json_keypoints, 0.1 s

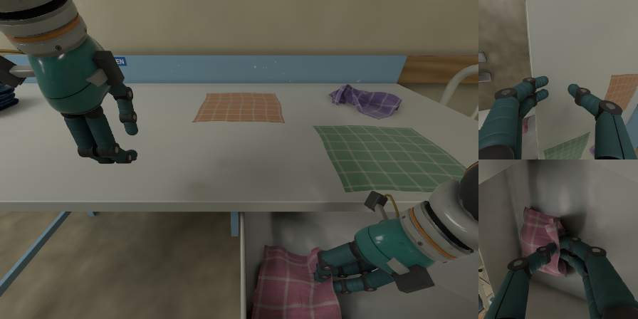R 373 -138 720, 15 45 -88, -1 -89 -46, 0, tips 0 -10 147, 12 7 148, -12 7 149. L 479 168 901, 39 0 -92, 92 0 39, 30, tips 0 24 146, 12 -23 147, -12 -23 147. Base. Head 0 34. Camera 197 0 1058, 83 0 -56, 0 -100 0
{"right": {"points": [355.1, -192.4, 825.1, 373.4, -129.0, 724.4, 373.3, -146.8, 715.2], "thumb": [0.0, -9.9, 146.8], "index": [11.5, 7.0, 147.6], "middle": [-11.5, 6.7, 148.5]}, "left": {"points": [432.5, 168.5, 1012.0, 502.1, 168.5, 911.1, 456.2, 168.5, 891.8], "thumb": [0.0, 23.9, 145.8], "index": [11.5, -23.0, 146.8], "middle": [-11.5, -22.8, 147.0]}, "base": [0.0, 0.0, 0.000], "head": [0.001, 0.599]}

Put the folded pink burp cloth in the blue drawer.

{"right": {"points": [354.9, -194.3, 826.7, 372.8, -130.1, 726.4, 372.6, -147.8, 717.1], "thumb": [0.0, 5.1, 140.3], "index": [11.5, -3.7, 142.9], "middle": [-11.5, -6.8, 142.6]}, "left": {"points": [432.5, 168.5, 1012.0, 502.2, 168.5, 911.2, 456.2, 168.5, 891.8], "thumb": [0.0, 24.2, 145.9], "index": [11.5, -22.9, 146.8], "middle": [-11.5, -22.7, 147.0]}, "head": [0.001, 0.597]}
